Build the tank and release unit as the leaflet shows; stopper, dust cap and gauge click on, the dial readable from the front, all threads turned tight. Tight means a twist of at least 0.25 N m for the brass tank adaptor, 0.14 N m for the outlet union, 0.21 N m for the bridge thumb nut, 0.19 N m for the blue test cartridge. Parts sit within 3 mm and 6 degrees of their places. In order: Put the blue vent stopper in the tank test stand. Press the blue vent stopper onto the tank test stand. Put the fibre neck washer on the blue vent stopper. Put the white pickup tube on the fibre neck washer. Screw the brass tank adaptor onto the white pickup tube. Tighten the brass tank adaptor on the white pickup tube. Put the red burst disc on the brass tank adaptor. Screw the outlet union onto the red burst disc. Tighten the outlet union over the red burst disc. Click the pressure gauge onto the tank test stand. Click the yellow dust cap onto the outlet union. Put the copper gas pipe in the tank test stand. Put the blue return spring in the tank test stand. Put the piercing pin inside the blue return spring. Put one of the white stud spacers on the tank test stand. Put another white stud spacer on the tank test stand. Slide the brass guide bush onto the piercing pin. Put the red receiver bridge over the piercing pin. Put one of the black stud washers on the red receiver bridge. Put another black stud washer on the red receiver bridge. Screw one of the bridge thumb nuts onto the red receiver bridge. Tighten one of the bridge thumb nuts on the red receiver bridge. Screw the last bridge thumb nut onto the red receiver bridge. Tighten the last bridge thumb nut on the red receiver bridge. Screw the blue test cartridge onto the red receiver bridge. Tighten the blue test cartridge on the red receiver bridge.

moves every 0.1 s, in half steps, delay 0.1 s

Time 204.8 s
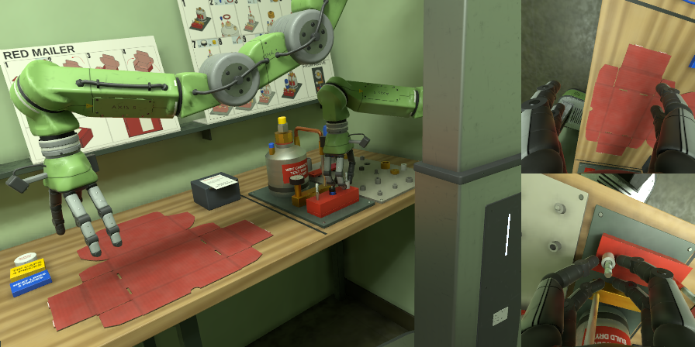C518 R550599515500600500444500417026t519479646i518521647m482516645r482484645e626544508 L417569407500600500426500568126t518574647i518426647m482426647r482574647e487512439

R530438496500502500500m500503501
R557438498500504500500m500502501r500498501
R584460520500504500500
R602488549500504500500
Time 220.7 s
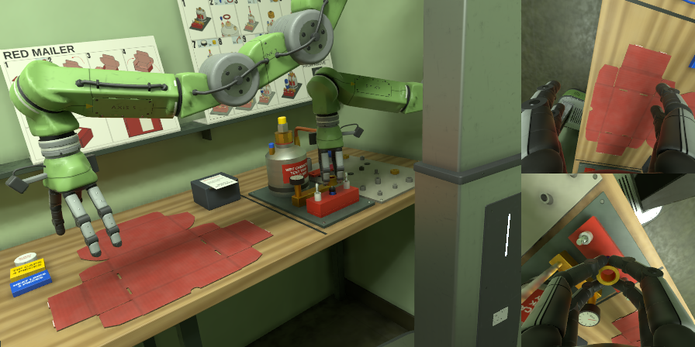C518 R542592504500600500499500400000t519492646i518508646m482511646r482489646e619541506 L417569407500600500426500568126t518574647i518426647m482426647r482574647e487512439

R502510501
R502512499
R502512499t499508497i501488496
R502510501
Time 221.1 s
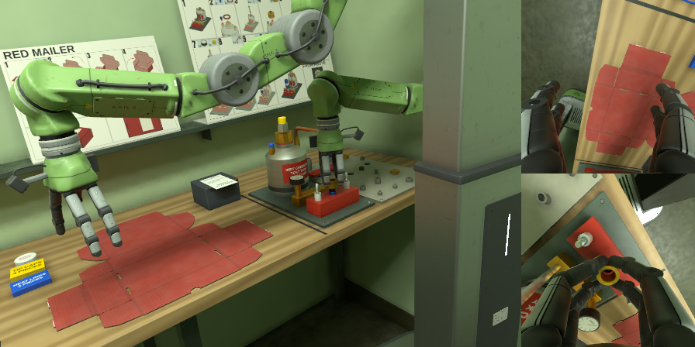C518 R542594504501600500499500400000t519492646i518508646m482511646r482489646e619541506 L417569407500600500426500568126t518574647i518426647m482426647r482574647e487512439

R502510501i501488495r501513494
R502510501
R502510501
R502510501
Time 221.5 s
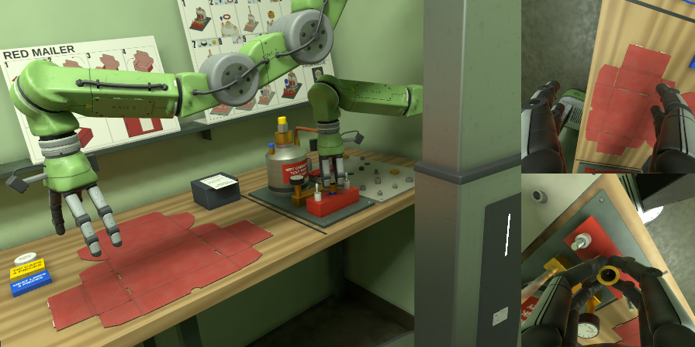C518 R542597504500600500499500400000t519492646i518508647m482511646r482489646e619542506 L417569407500600500426500568126t518574647i518426647m482426647r482574647e487512439

R502510501
R502510499
R502506499
hold
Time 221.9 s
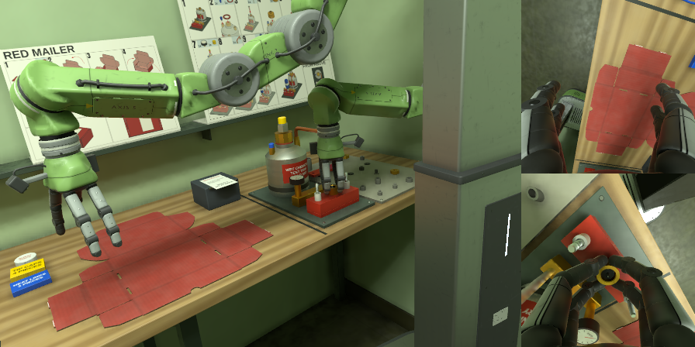C518 R542599504500600500499500400000t519492646i518508647m482511646r482489646e619542506 L417569407500600500426500568126t518574647i518426647m482426647r482574647e487512439

hold
R502500501500498500500t499506497i501492496m501491496r501509496
Rt500502499i500498499m500497499r500503499
Rt500499500i500501500m500501500r500499500
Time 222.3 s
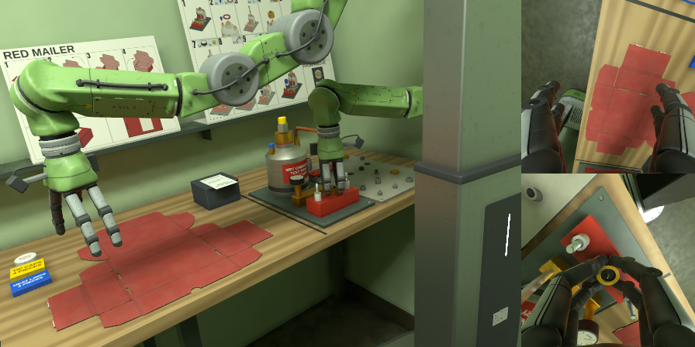C518 R542599504500600500500500400001t519492646i518509647m482511646r482489646e619542506 L417569407500600500426500568126t518574647i518426647m482426647r482574647e487512439

R502500501500498500500t500499500i500501500m500501500r500499500
Rt500498500i500501500m500502500r500498500
Rt500497500i500502500m500502500r500498500
Rt499492500i500508500m500507500r500494500
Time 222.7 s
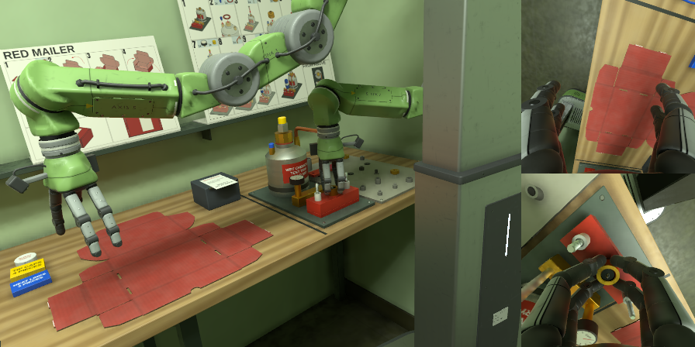C518 R542599504501600500501500400006t520489647i518511647m482514646r482486646e619542506 L417569407500600500426500568126t518574647i518426647m482426647r482574647e487512439

R502496501499498502500t499485500i500515499m500514500r500486500
R504476501t499484500i500520499m500519500r500482500
R508454502t500484500i500518500m500518500r500482500
R523434513t500490500i500510500m500509500r500490500
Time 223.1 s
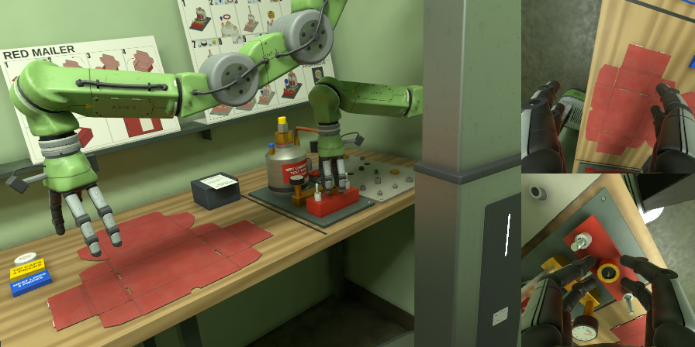C518 R542595505500600500502500400043t519471647i518530646m482532646r482469646e620542506 L417569407500600500426500568126t518574647i518426647m482426647r482574647e487512439

R542430529m500502500r500497500
R558448559501496498500
R562476587501490498500
R547502610501482498500
